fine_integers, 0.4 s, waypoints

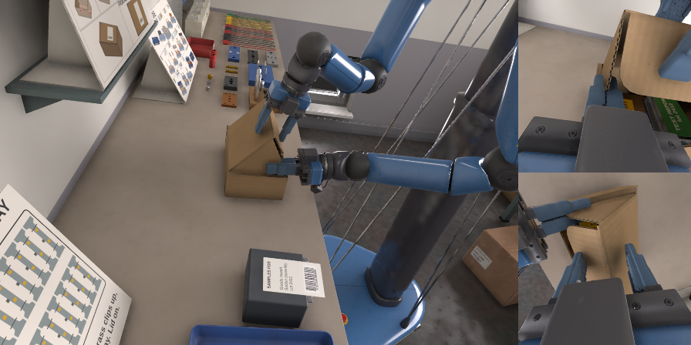R 459 63 172, 26 0 -97, 97 1 26, 56. L 452 118 102, 99 1 -12, 1 -100 0, 6. Base. Camera 595 841 623, -13 -79 -59, -99 5 15
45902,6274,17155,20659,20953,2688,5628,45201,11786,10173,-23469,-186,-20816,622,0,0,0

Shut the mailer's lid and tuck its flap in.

46064,6283,17109,20657,20886,2758,3333,45105,11791,10112,-23483,-175,-20805,0,-4,-4,-1
